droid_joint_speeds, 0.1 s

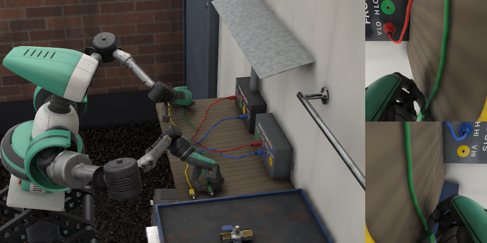R joints 131 50 -115 119 47 -97 49, 556 -283 922, 2 -73 -68, 100 1 2, 3, tips 17 33 106, 18 59 107, 7 43 67, -10 40 59, -21 39 54. L joints 137 50 -122 119 49 -94 52, 555 290 922, 2 72 -69, -100 1 -3, 3, tips 17 -34 105, 18 -60 107, 7 -44 67, -10 -40 59, -21 -40 54. Torso joints 142. Base. Camera 252 -1611 2020, 14 84 -52, 99 -16 -1

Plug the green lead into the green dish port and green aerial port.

[0.01, 0.00, 0.02, 0.00, 0.02, -0.01, -0.02, 1.00, 0.000, 0.000, 0.000, 0.000, 0.000, 0.000, 0.000, 0.000, 0.000, 0.000, 0.000, 0.000, 0.000, 0.000, 0.000, 0.02, -0.02, 0.03, -0.02, 0.04, -0.02, -0.04, 1.00, 0.000, 0.000, 0.000, 0.000, 0.000, 0.000, 0.000, 0.000, -0.019, 0.000, 0.000, 0.000, -0.004, -0.008, -0.011, 0.000, 0.000, 0.000, 0.00]
